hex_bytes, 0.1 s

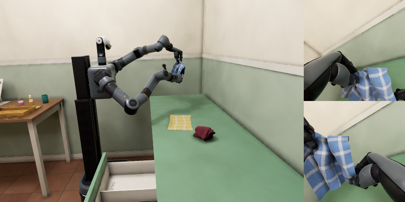R 202 272 1652, 13 41 90, 99 1 -15, 0, tips 17 39 124, 24 50 125, 6 48 125, -14 43 56. L 223 132 1708, 17 98 5, -87 17 -46, 0, tips 16 -39 125, 24 -53 125, 6 -52 125, -14 -43 56. Base. Camera 1338, -1 26 97, 100 4 0

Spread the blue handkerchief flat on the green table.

8417AD7A28857C17D9FFF8008008008008008008008008008008008007F37F182D7EA8A1856FFF800800800800800800800800800800800800800800800
